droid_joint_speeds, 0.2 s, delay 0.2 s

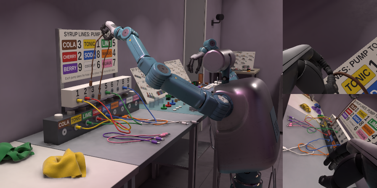R joints 108 76 -34 94 122 -103 -15, 424 -371 287, 8 17 -98, 58 79 19, 24, tips 15 27 124, 24 67 125, 7 66 125. L joints 136 29 -76 57 66 -33 26, 760 188 517, 85 -25 -47, -45 14 -88, 0, tips 17 -38 107, 19 -52 109, 7 -45 63. Torso joints 151. Base. Camera -212 1672 520, 44 -88 -18, -89 -45 0

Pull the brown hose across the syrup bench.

[0.00, 0.00, 0.00, 0.00, 0.00, 0.00, 0.00, 0.74, 0.000, 0.000, 0.000, 0.000, 0.000, 0.000, 0.000, 0.000, 0.000, 0.00, 0.00, 0.00, 0.00, 0.00, 0.00, 0.00, 1.00, 0.000, 0.000, 0.000, 0.000, 0.000, 0.000, 0.000, 0.000, 0.000, 0.000, 0.000, 0.000, 0.00]
